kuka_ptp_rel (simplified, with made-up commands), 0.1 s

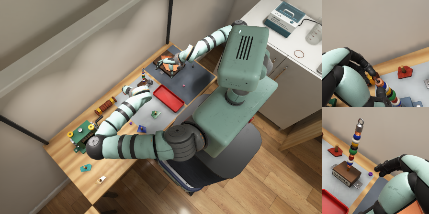R joints 51 57 -67 126 49 -67 106, 408 -81 953, -6 37 -93, 99 15 0, 81, tips 13 -10 103, 20 89 104, 5 90 105. L joints 59 59 -72 130 58 -97 145, 430 143 974, 11 -27 -96, -93 -36 0, 14, tips 14 -21 90, 14 -58 92, 6 -36 62. Torso joints 323. Base. Camera -21 432 1970, 26 -31 -91, -71 -70 3

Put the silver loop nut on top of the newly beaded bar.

R: PTP_REL {A1 -0.45, A2 1.11, A3 -0.15, A4 0.13, A5 -0.78, A6 2.36, A7 -2.38}
L: PTP_REL {A1 0.27, A2 1.81, A3 0.65, A4 1.54, A5 1.10, A6 0.05, A7 -0.20}
L: GRIP(13.9)
